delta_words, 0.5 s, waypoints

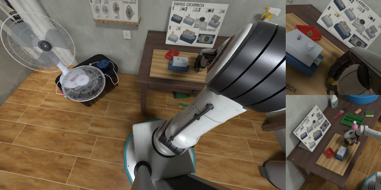R 393 539 538, 0 100 0, 15 0 99, 19, tips 21 46 176, 33 87 178, 9 87 178, -14 57 93, -30 56 84. Camera 1307, 0 86 51, 100 0 0

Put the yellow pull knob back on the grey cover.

R left 1 tipaway 0 close 19t500508500i501491501m500493500r500500501l500500501
